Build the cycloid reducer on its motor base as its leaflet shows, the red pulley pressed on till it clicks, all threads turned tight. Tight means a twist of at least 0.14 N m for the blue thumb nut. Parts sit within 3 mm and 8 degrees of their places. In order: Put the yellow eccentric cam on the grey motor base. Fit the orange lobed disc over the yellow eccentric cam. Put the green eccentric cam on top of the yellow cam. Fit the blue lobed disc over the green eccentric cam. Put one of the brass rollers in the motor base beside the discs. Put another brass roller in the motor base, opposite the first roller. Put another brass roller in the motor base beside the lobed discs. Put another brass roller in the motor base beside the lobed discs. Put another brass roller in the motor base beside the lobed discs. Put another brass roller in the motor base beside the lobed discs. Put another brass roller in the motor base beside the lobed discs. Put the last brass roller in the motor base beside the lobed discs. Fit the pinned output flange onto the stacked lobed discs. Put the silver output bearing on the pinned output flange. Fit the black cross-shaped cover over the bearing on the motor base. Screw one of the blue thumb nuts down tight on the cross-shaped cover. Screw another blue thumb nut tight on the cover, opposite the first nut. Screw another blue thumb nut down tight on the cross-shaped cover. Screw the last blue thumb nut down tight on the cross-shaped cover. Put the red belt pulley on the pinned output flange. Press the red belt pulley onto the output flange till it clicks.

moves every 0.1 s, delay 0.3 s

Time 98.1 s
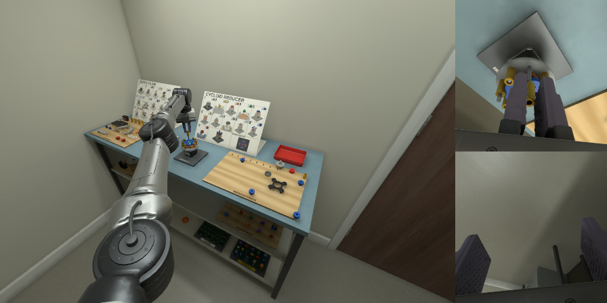C535 R566575129500600500511500401094e498539084 L447611457500600500596500527012e445573376 E584535

hold
hold
L500505500
L500511500
L500514500
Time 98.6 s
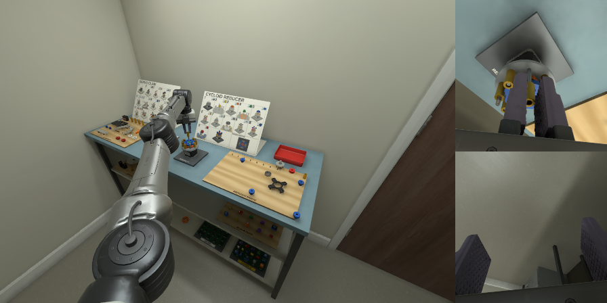C535 R566574129500600500511500401094e498539084 L447612457500600500596500527012e445573376 E584535

L500516500
L500514500
L500511501500500500510
L500507501500500500504
hold
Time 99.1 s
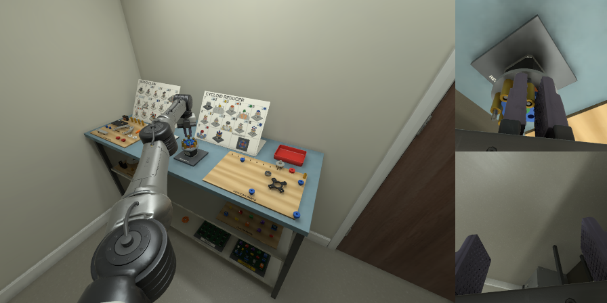C535 R566574129500600500511500401094e499539084 L447618457500600500596500527012e444575376 E584535

hold
L500499501501500500500
hold
hold
hold
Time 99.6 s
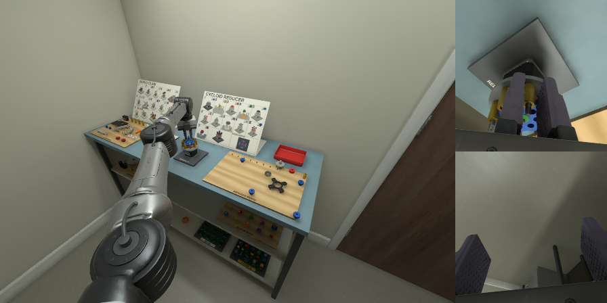C535 R566575129500600500511500401094e498539084 L447621457500600500596500527016e443577376 E584535

hold
L500490500
L501481499
L510482496500501500500
L522488491500502500500
L538495484500504500500
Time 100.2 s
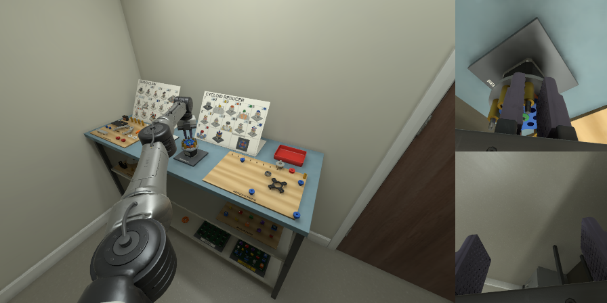C535 R566574129500600500511500401094e498539084 L447618457500600500596500527016e443575376 E584535

L550500479500506500507
L556503476499507500500
L557504476499507500500e503505502
L558504476499508499500e508504503
L558504475499509499500e513502504
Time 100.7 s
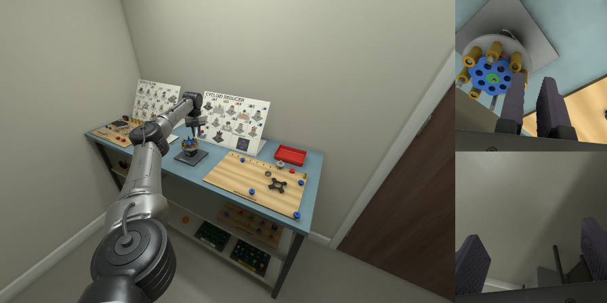C535 R566574129500600500511500401094e499539084 L466613450500600501598500520016e436576374 E584535

L558504476500510500500e517500505
L558504476500511500500e522499506
L557504476499511499500e525498506
L557504476499510499500e529499505
L557504476500510500500
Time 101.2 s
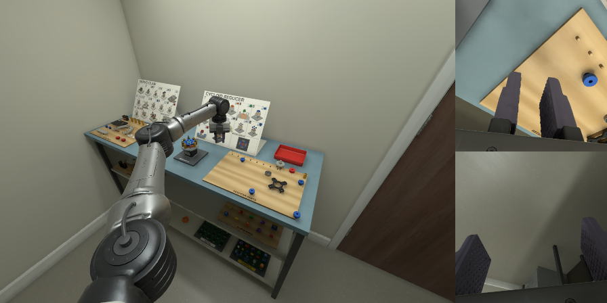C535 R566574129500600500511500401094e498539084 L494615438500600501600500505023e442577375 E584535

L557503477500511500500
L557503477500511500500
L557504476500511500500
L557505476500510499500
Re501500500 L557504476500510499500e545497496
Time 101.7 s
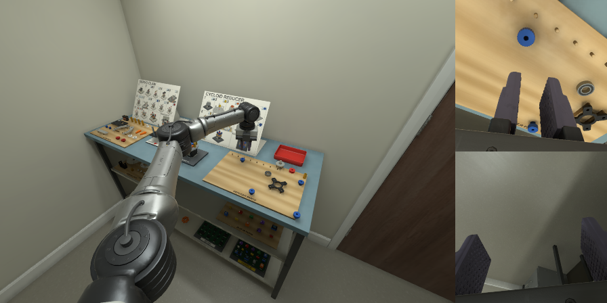C535 R566574129500600500511500401094e499539084 L528618424500600500599500483023e463576378 E584535

L556503476500510500500
L556503477500509500500
L556505477500508500500
L556505476500508500500
L552511477500507500500
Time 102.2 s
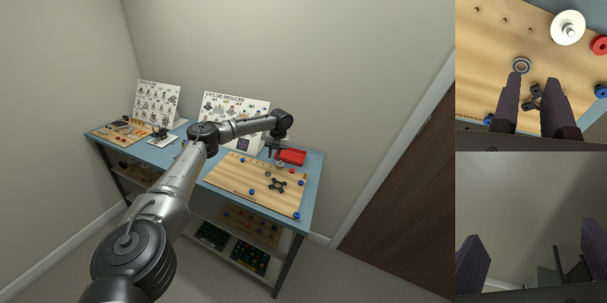C535 R566575129500600500511500401094e499539084 L560620411500600500593500464023e488576375 E584535

L545518481501505499500
L529521488501504499500
L513521495
L503513500500501500500
hold
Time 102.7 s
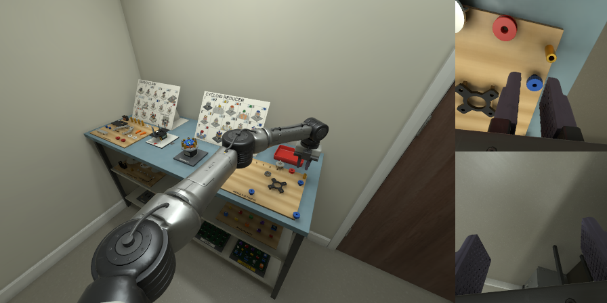C535 R566575129500600500511500401094e498539084 L585625400500600500589500454023e511578366 E584535

L500500500
L500500500
L499501500
L499506500
L498511500
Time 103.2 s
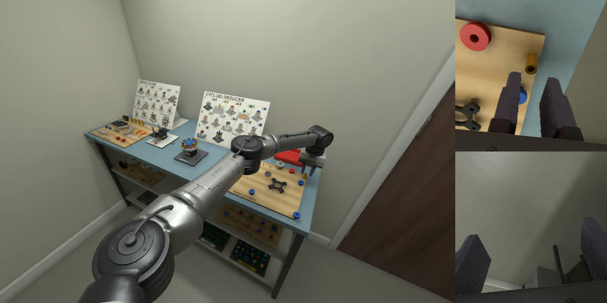C535 R566575129500600500511500401094e499539084 L589631398500600500587500451023e515581364 E584535

L498513500e499502501
L499512500
L500507500
hold
hold
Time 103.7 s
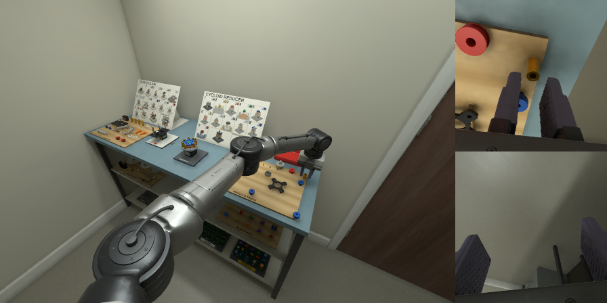C535 R566575129500600500511500401094e499539084 L588635398500600500587500452023e514582364 E584535

L500500500500500500486
hold
hold
hold
hold
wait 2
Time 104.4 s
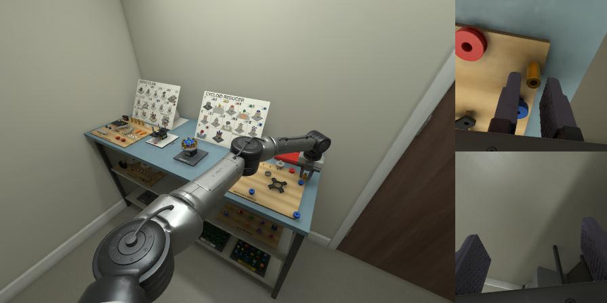C535 R566574129500600500511500401094e499539084 L588637398500600500587500452019e514582364 E584535

hold
L500500500500500500497
L500500500500500500497
L500500500500500500497
L500500500500500500497
L500500500500500500497
L500498500500500500497
L499489500
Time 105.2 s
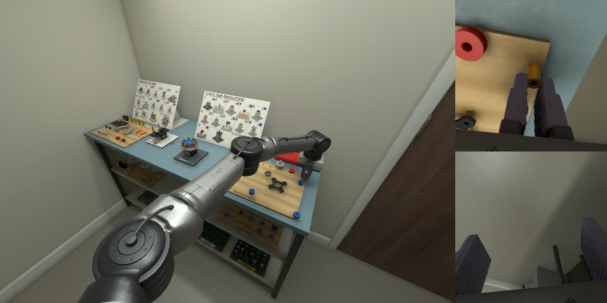C535 R566574129500600500511500401094e499539084 L588637398500600500587500452012e514582364 E584535

L496478501500499500500
L485470505500497500500
L472467509500495500500
L457474512500493500500
L448484514500493500500
L444490515500492500500
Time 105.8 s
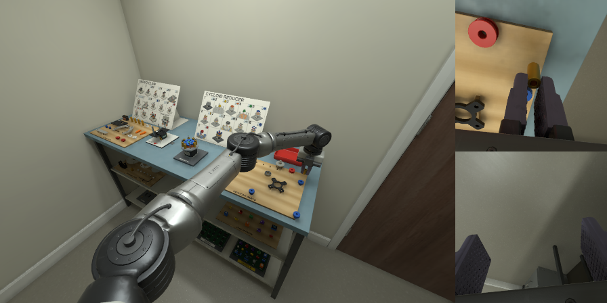C535 R566574129500600500511500401094e498539084 L585628399500600500588500453012e510579366 E584535

L443493515499491501500
L443494516499490501500
L443493516500490500500
L443493515500489500500
L443493515499489500500
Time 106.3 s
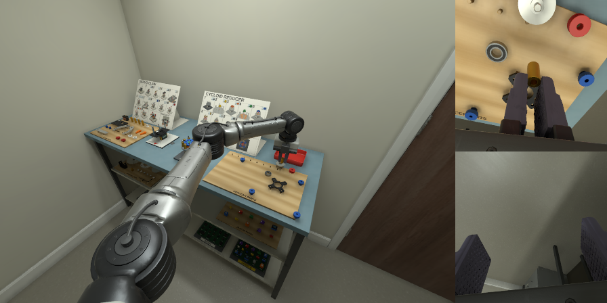C535 R566574129500600500511500401094e499539084 L555618407500600500595500468012e476576378 E584535

L444493516499489500500
Re500499500 L443493516500489501500e456503495
L443493515500489501500
L444494515500489500500
L443494516500489500500
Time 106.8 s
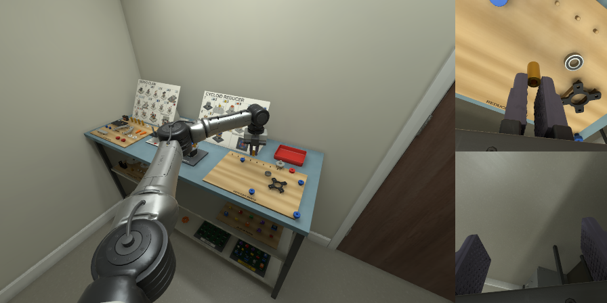C535 R566574129500600500511500401094e499539084 L527615415501600500599499487011e454576378 E584535

L444493516500490500500
L444492516500490500500e470505489
L443493516500490501500
L444494515500491500500
L444494515500492500500
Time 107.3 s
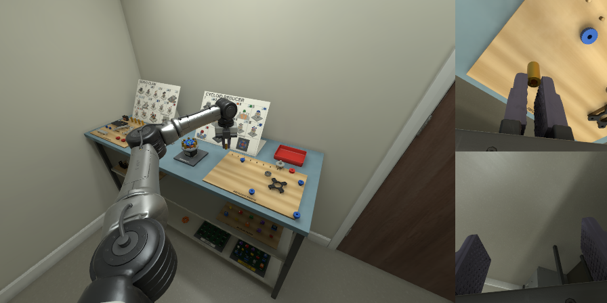C535 R566575129500600500511500401094e499539084 L496611423501600500600499507012e432577373 E584535

Re501500500 L446495515500494500500e479489489
L450497514500494501500
L463502510500496501500
L478507506500498500500
L491506502
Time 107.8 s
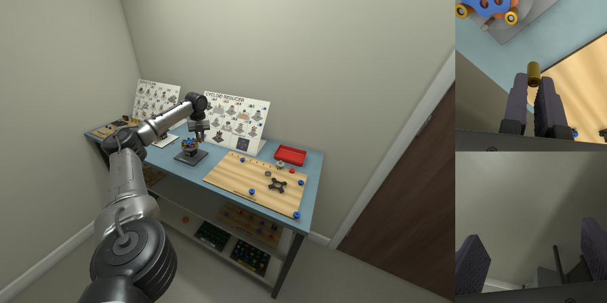C535 R566574129500600500511500401094e499539084 L465608432501600500597499523012e418577366 E584535

hold
hold
L500500501
hold
hold
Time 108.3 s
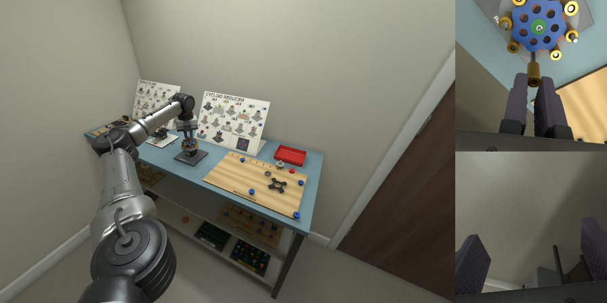C535 R566575129500600500511500401094e499539084 L454610434500600500596500527011e414576364 E584535

L500503500
L499506501
L499505501
hold
L500500500
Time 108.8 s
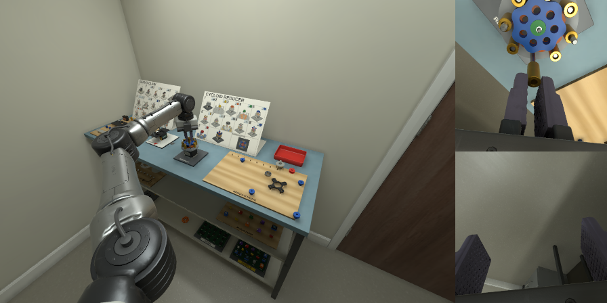C535 R566575129500600500511500401094e499539084 L453610435500600500596500527011e415576364 E584535

hold
L500501500
L500506500
L500511500
L500513500
L500514500
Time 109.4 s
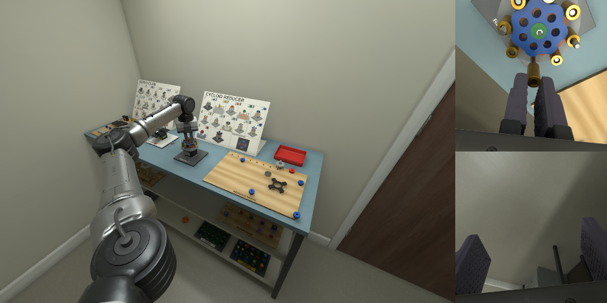C535 R566575129500600500511500401094e499539084 L453612435500600500596500527011e414576364 E584535

L500514500
L500512500500500500505
L500507501
hold
hold
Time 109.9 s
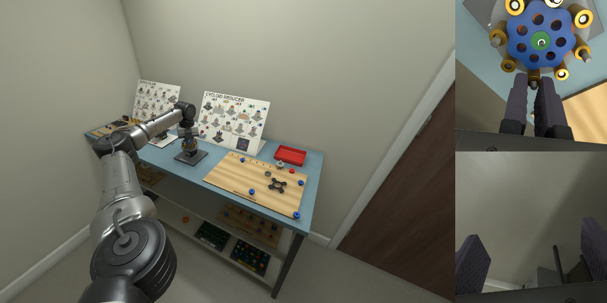C535 R566575129500600500511500401094e499539084 L453620435500600500596500527012e414578363 E584535

L500500500
hold
hold
hold
L500490500
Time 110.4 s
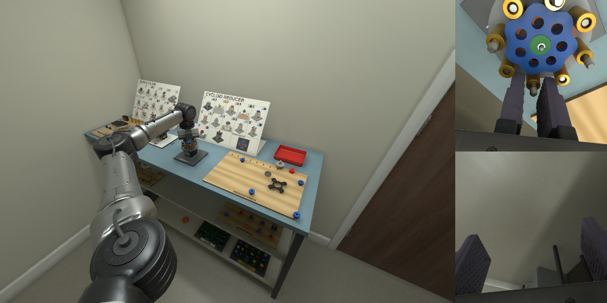C535 R566575129500600500511500401094e499539084 L453621435500600500596500527017e414579363 E584535

L502481500
L511482499
L524488497500502500500
L541495494500504500500
L554500492500505500509e523501513
L560503491500506500500e528502515
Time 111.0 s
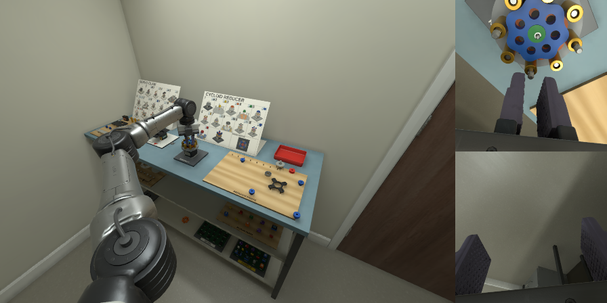C535 R566575129500600500511500401094e499539084 L457614435500600500596500527017e416576365 E584535

L561503491500507500500e532501515
L560504492500507500500e536500515
L561504492500508500500e539499514
L562504491500508500500e542498512
L562504491500509500500e543499511
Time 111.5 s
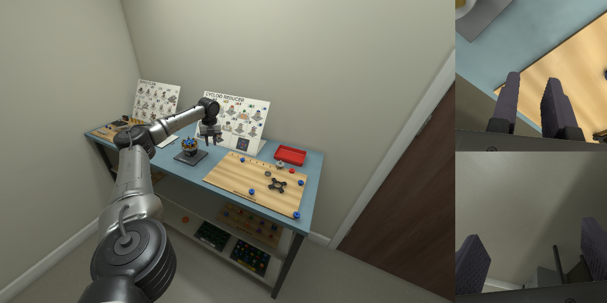C535 R566574129500600500511500401094e499539084 L487614430500600500599500516026e432577372 E584535

L561504491500509500500
L561503492500509499500
L560504492500508499500
L560504491500508500500
L561504491500508500500
